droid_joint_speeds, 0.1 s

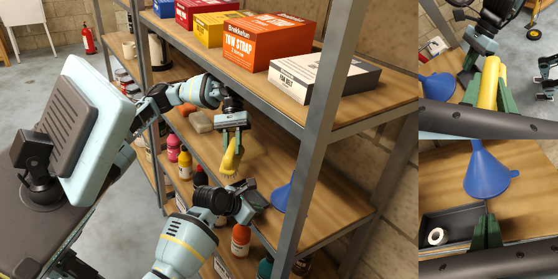R joints 114 -15 -69 66 -134 62 33, 597 265 19, 54 58 -62, 73 -68 -1, 2. L joints -11 103 62 93 -34 79 -83, 489 364 136, 20 -77 -61, -94 2 -33, 26. Torso joints 321. Camera 628 -354 703, -23 78 -58, 96 29 0

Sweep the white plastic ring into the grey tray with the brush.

[0.01, -0.01, 0.00, -0.02, 0.02, 0.01, -0.02, 0.80, 0.00, 0.00, 0.00, 0.00, 0.00, 0.00, 0.00, 1.00, 0.000]
